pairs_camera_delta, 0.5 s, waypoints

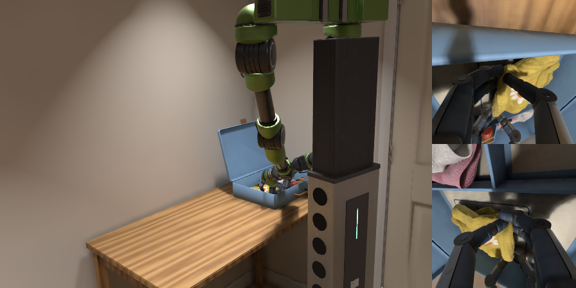R 339 244 2071, -36 85 39, 63 53 -57, 0, tips 0 -2 139, 12 1 142, -12 11 146. L 257 266 1996, -12 78 61, -68 -51 52, 0, tips 0 7 141, 12 -8 144, -12 -10 145. Base. Camera 782, -5 -97 -24

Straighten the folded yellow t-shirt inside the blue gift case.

R: position x=+2 y=+5 z=-2 rotation rx=-1.6 ry=+0.4 rz=-1.4 grip=+1 thumb thumb_x=+0 thumb_y=+6 thumb_z=-3 index index_x=+0 index_y=-2 index_z=-1 middle middle_x=+0 middle_y=-14 middle_z=-6 | L: position x=+4 y=+6 z=-1 rotation rx=-1.3 ry=+0.3 rz=-1.2 thumb thumb_x=+0 thumb_y=-15 thumb_z=-8 index index_x=+0 index_y=+14 index_z=-6 middle middle_x=+0 middle_y=+15 middle_z=-6 | base forward=+0 left=+0 turn_left=+0.0
